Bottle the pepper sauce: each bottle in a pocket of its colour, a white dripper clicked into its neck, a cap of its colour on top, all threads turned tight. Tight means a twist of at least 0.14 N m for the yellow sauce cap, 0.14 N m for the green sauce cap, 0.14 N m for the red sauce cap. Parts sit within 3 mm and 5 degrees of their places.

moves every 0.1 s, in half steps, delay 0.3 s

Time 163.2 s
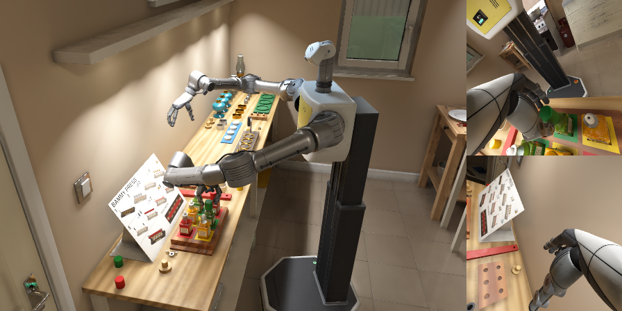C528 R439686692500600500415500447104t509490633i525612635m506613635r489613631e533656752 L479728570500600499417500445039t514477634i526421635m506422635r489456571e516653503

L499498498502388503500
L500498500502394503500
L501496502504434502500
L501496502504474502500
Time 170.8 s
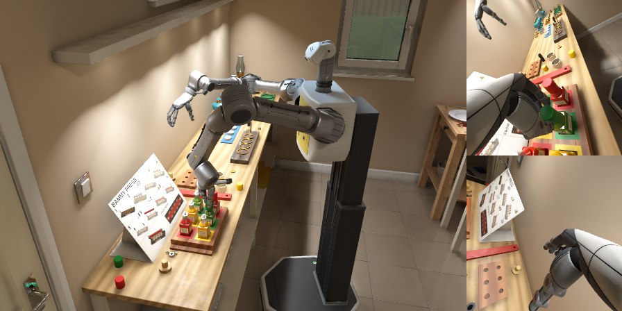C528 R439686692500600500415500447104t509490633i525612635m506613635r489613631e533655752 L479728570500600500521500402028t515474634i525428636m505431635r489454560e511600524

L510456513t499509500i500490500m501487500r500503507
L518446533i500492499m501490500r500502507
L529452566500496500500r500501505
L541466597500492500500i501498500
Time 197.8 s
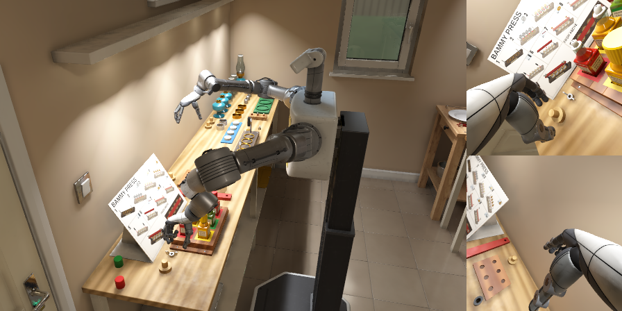C528 R447686699500600500404500472104t509490633i525612635m506613635r489613631e553656732 L452736516488597477589500454052t513483634i526415636m506415635r489457571e496621458

L419486461514460496500
L412498456520444495500
L413504455524434497500
L416508456526430500500e470520523
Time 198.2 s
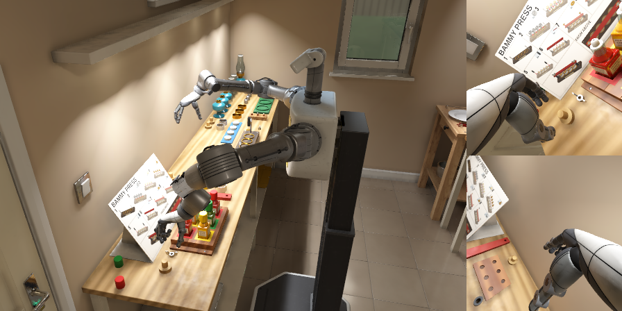C528 R447686699500600500404500472104t509490633i525612635m506613635r489613631e553656732 L443731511493598480594500465052t513483634i526415636m506415635r489457571e497618459

L420514455525428506500
L420520455523430507500
L420530455520436509500
L421540457516446511500
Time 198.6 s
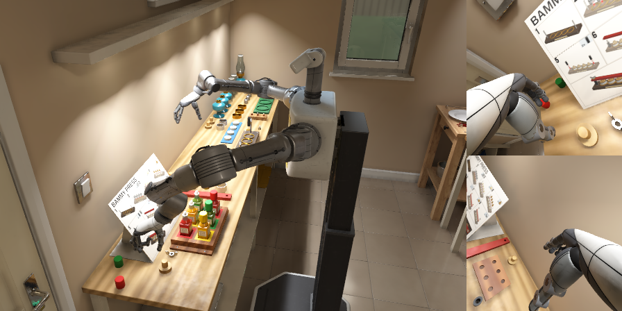C528 R446686699500600500404500472104t509490633i525612635m506613635r489613631e553656732 L426732504501600494600499506052t513483634i526415636m506415635r489457571e493620461

L433552464511464510500
L448556473506482506500
L469548484502492503500
L489532493
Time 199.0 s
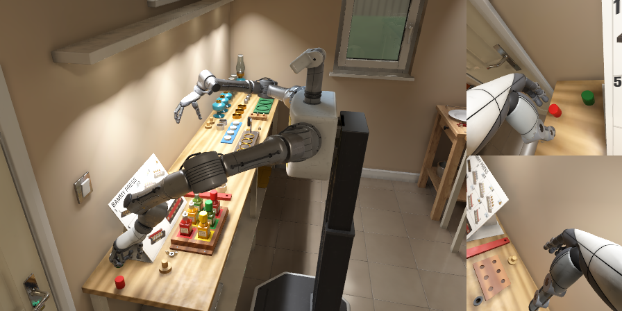C528 R447686699500600500404500472104t509490633i525612635m506613635r489613631e553655732 L406740494494599510584499554052t513483634i526415636m506415635r489457571e485633468

L501516497
hold
hold
hold
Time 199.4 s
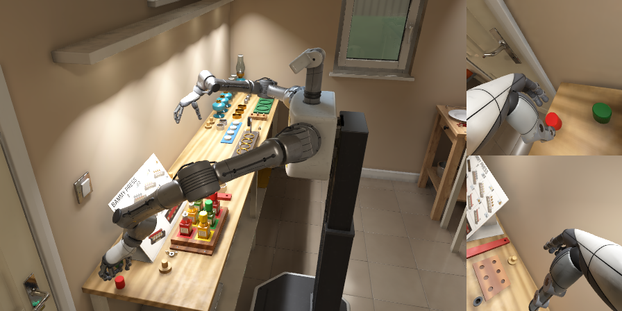C528 R446686699500600500404500472104t509490633i525612635m506613635r489613631e553655732 L400749491493599512581499558052t513483634i526415636m506415635r489457571e482639472

hold
hold
L504498502
hold
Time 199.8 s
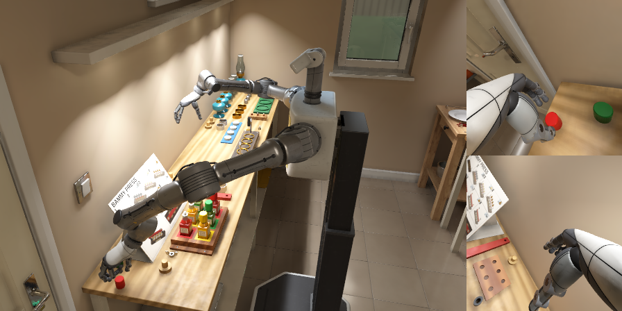C528 R446686699500600500404500472104t509490633i525612635m506613635r489613631e553655732 L400749491492599512581500558052t513483634i526415636m506415635r489457571e482640472

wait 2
L504506500t501497501i500504500m500504500
L504516500t501495501i500506500m500505500
L504530500i500506500m500505500
L503538498t501495500i500506500m500505500
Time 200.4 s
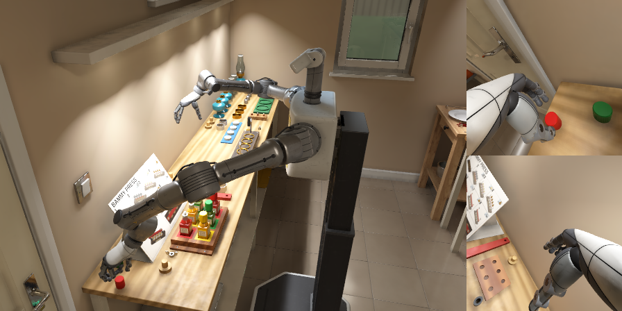C528 R447686699500600500404500472104t509490633i525612635m506613635r489613631e553655732 L400750491492599512581500558052t513483634i526415636m506415635r489457571e482640472

L502532499498500501500t501495500i500506500m500505500
L503522501t501495500i500506500m500505500
L503508501t501495500i500507500m500505500
Lt501495500i500507500m500505500
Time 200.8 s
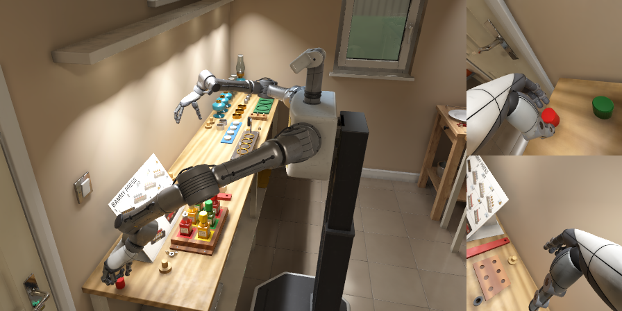C528 R446686699500600500404500472104t509490633i525612635m506613635r489613631e553655732 L400757491492599512581500558039t514478635i526423636m506422635r489457571e481645474

Lt501494500i500507500m500505500
Lt500499500i500502500m500505500
Lt501492498i499506498m500503499
Lt502478493i498512496m500509496r500500497
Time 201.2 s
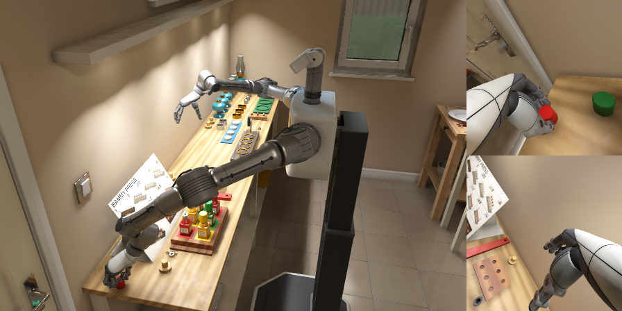C528 R446686699500600500404500472104t509490633i525612635m506613635r489613631e553655732 L400759491492599511581500558029t515473635i526429636m506427636r489457571e481646475

Lt504464487i497518494m500514493
L503496501t505461484i497520492m500516492r500500497
L503482501t504462485i496521492m499517492r500500497
L506466501t503470490i497517494m499513495r500500497
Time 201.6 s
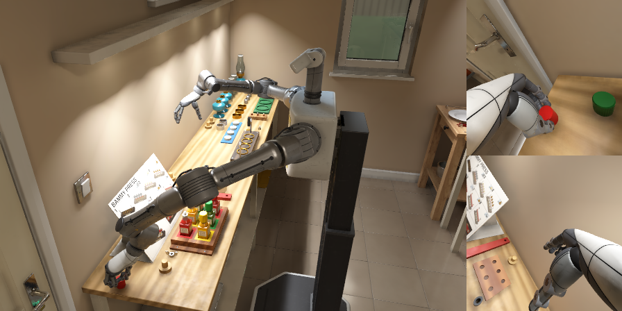C528 R447686699500600500404500472104t509490633i525612635m506613635r489613631e553655732 L400759491492599511581500558026t515472635i526431636m506430635r489456571e481646475

L511442510t503473491i497515495m499511495r500500497e504458491
L520426521500496500500t503473491m500511496r500499497
L533418538500484500500t503471490i497516495m500512495r500499497
L547418553502470499500t503467488i496518494m500514494r500499497
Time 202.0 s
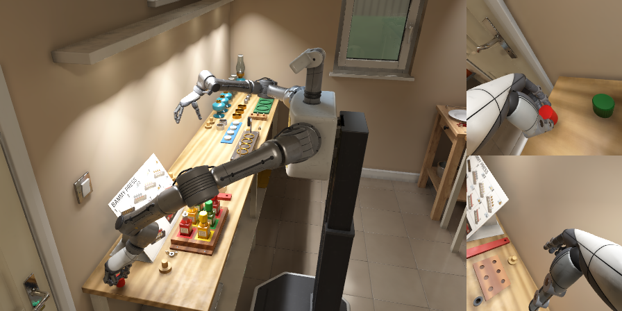C528 R446686699500600500404500472104t509490633i525612635m506613635r489613631e553656732 L401754491492599511581500558024t515471634i527432636m506430635r489456566e482641473

L554426565501448497500t504464486i496520493m500516493r500499497
L560438571501428497500t504463485i496521492
L559452572499414498500t504463485r500499499
L554460568499406498500t504463485r500499499e450506578
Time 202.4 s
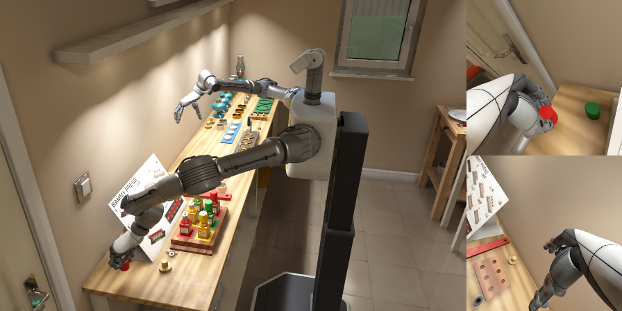C528 R447686699500600500404500472104t509490633i525612635m506613635r489613631e553656732 L408737500489599510571500570024t515471634i527432636m507430635r489455562e483630472

L552468564499402498500t504463485e452512582
L551474560501402497500t504463485
L550478558501400497500t504463485
L549480557501398497500t504463485
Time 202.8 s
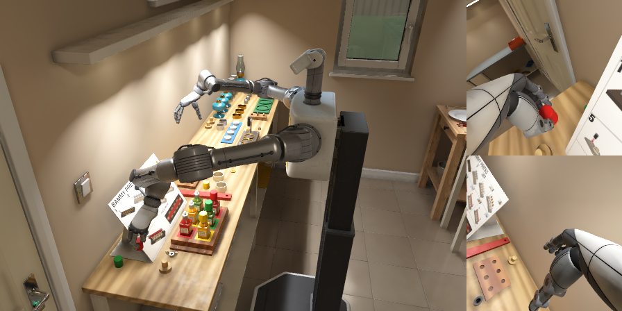C528 R446686699500600500404500472104t509490633i525612635m506613635r489613631e553655732 L419728514485599503516500599023t515471634i528432636m508430635r489454560e475629485

L548484558501398497500t505463485
L548486558501398497500t505463485
L549488559501400497500t505463485
L551488560502400499500t505463485
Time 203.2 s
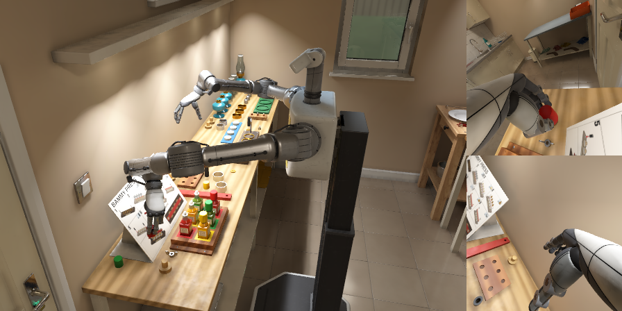C528 R447686699500600500404500472104t509490633i525612635m506613635r489613631e553655732 L430723525487599492446500584023t515471634i528432636m508430635r489454560e470636495

L555488562502402499500t505463485
L557490566502408499500t505463485
L560492571502422499500t505463485e507520484
L562494570502440499500t505463485e506512487
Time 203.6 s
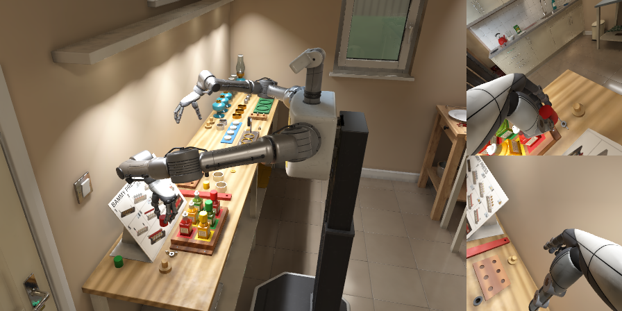C528 R446686699500600500404500472104t509490633i525612635m506613635r489613631e553655732 L438721536494599486407500536023t515471634i528432636m508430635r489454560e469641497

L549496557502464499500t505463485
L532498537502482499500t505463485
L518500517t505463485
Lt505466487i495519493m498515494
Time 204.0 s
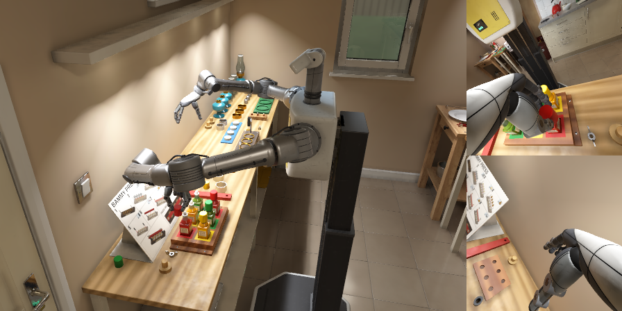C528 R447686699500600500404500472104t509490633i525612635m506613635r489613631e553655732 L452719552502599485402499478023t515471634i528432636m508430635r489454560e471645492

Lt504473491i496516494m499511495r500499500
L502498499502500499500t504473491
L502500499t504473491
L502504499t504473491m499511496
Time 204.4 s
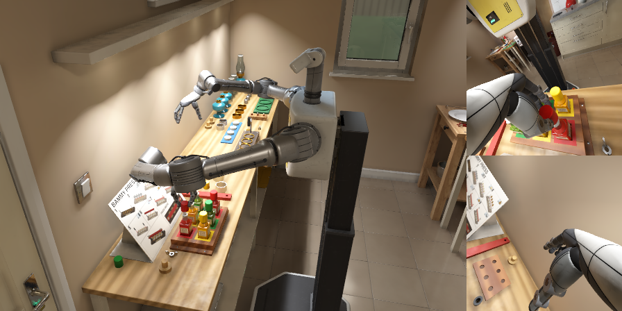C528 R447686699500600500404500472104t509490633i525612635m506613635r489613631e553655732 L455719556503599485404499473023t515471634i527432636m507430635r489454560e471646492

L502510499
L502522499
L502530499
L502532499
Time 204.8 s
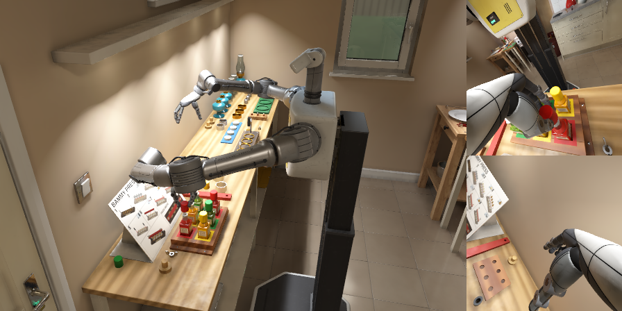C528 R447686699500600500404500472104t509490633i525612635m506613635r489613631e553655732 L455719556504599486404500473024t515471634i527432636m507430635r489453560e471646492

L502526496
L502518496
L502510499501504502500
L503504501501528502500
